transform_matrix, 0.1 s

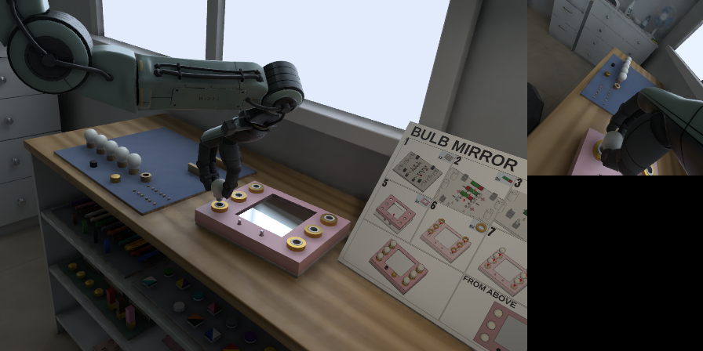R 530 -140 93, 0 0 -100, 8 100 0, 26, tips 21 32 149, 31 77 150, 8 77 150, -13 52 68. Base. Camera -21 -716 498, 69 58 -43, 67 -74 9
matrix: -0.996 0.085 0.001 0.530 0.085 0.996 -0.004 -0.140 -0.002 -0.004 -1.000 0.093; gripper: 0.026; thumb: 0.021 0.032 0.149; index: 0.031 0.077 0.150; middle: 0.008 0.077 0.150; ring: -0.013 0.052 0.068
base: 0.000 0.000 0.000

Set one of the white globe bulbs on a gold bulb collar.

matrix: -0.996 0.085 0.001 0.531 0.085 0.996 -0.004 -0.140 -0.001 -0.004 -1.000 0.092; gripper: 0.011; thumb: 0.021 0.046 0.146; index: 0.030 0.070 0.148; middle: 0.008 0.070 0.148
